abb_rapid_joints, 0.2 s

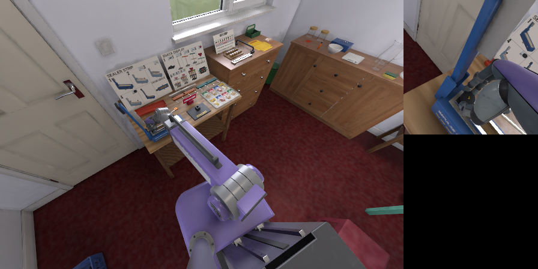R joints -14 81 44 24 -47 -28, 633 218 89, -2 11 -99, 84 54 4, 19, tips 17 30 122, 24 63 122, 6 64 122, -8 29 69, -17 31 60. Torso joints 664. Base. Camera 19 142 831, 49 -23 -84, -43 -90 0
MoveAbsJ [-13.5,81.0,44.0,23.5,-47.0,-28.4], vmax, fine, tool0;
g_MoveTo 18.7;
Set_thumb [17.0,29.8,121.6];
Set_index [23.9,62.5,122.5];
Set_middle [6.4,64.4,122.1];
Set_ring [-8.5,28.9,69.4];
Set_little [-16.7,30.5,59.5];
Set_torso [664.2];
Set_base [0.0,0.0,0.0];

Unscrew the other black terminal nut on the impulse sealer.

MoveAbsJ [-10.5,81.4,70.5,35.1,-56.7,-50.7], vmax, fine, tool0;
g_MoveTo 4.8;
Set_thumb [15.9,33.8,120.6];
Set_index [23.9,61.5,122.5];
Set_middle [6.4,63.4,122.1];
Set_ring [-8.5,29.0,70.4];
Set_little [-16.7,30.5,60.5];
Set_base [0.0,-0.1,0.0];
